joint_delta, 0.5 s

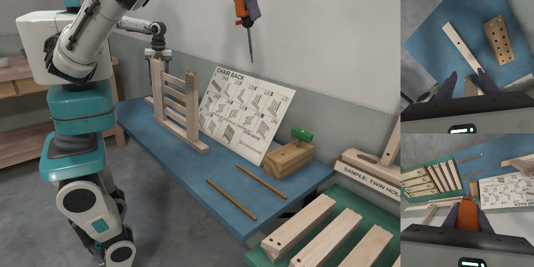R joints 146 52 -103 91 -76 107 -138, 463 -337 519, 41 -13 -90, 13 99 -8, 42. L joints 105 71 -108 115 -83 86 120, 381 331 157, -7 -3 -100, 97 -22 -6, 64. Torso joints 398. Base. Camera 101 -909 563, 33 81 -49, 93 -38 1

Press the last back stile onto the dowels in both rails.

R500500500500500501500490 L427466443489405379742500 B500500500
